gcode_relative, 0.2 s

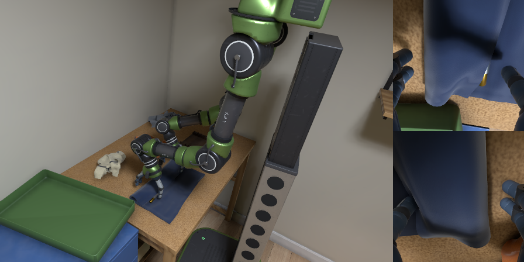R 390 -57 25, 0 0 -100, 99 -13 1, 102, tips 0 -60 145, 12 59 147, -12 59 147. L 396 167 46, 11 -1 -99, -99 13 -11, 108, tips 0 62 146, 12 -62 147, -12 -63 147. Base. Camera -36 956 939, 25 -81 -52, -92 -37 13

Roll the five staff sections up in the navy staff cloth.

T1 G91 G1 X0.0 Y0.0 Z0.0 A0.0 B0.0 C0.0 S101.9
T2 G91 G1 X2.0 Y-3.1 Z-9.9 A0.3 B2.3 C0.0 S103.5
T2 M100 (thumb) 0.0 -2.0 -0.5
T2 M100 (index) 0.0 2.4 0.5
T2 M100 (middle) 0.0 2.8 0.1
